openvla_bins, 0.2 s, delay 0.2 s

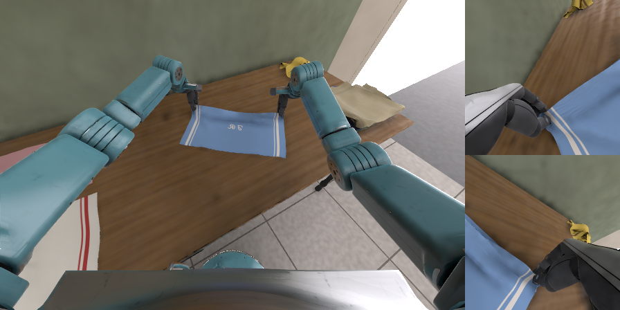R 206 -185 665, 0 64 77, 9 -77 63, 0, tips 16 39 124, 22 49 125, 4 46 124. L -169 -209 682, 0 64 77, -8 77 -64, 0, tips 18 -45 121, 23 -57 126, 6 -52 124. Base. Head 0 55. Camera 1278, 0 -57 -82

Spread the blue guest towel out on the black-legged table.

128 128 128 128 128 128 0 128 128 128 128 128 128 128 128 128 128 128 128 128 128 128 0 128 128 128 128 128 128 128 128 128 128 128 128 128 128
